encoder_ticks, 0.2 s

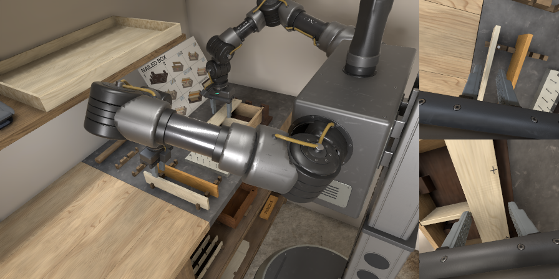R joints 108 20 -127 93 -58 15 -110, 563 -205 892, 0 0 -100, 100 4 0, 63. L joints 109 23 -125 103 -58 1 -10, 561 201 899, 17 1 -98, 4 -100 0, 26. Torso joints 705. Base. Camera -35 672 1589, 48 -62 -62, -83 -56 -9
3276,2276,600,3104,1383,2222,791,63,3288,2306,623,3217,1393,2064,1933,26,705,0,0,2048

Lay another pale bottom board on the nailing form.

3276,2275,600,3104,1383,2222,791,63,3280,2305,621,3214,1397,2058,1931,26,705,0,0,2048
